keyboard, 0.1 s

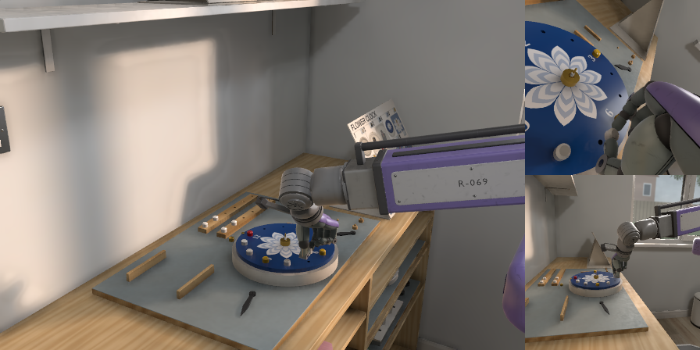R 112 575 1063, 0 100 1, 48 -1 88, 0, tips 17 34 104, 18 61 104, 7 35 81, -9 30 74, -18 32 66. Base. Camera 650, 0 34 94, 100 -1 0

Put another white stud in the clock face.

-
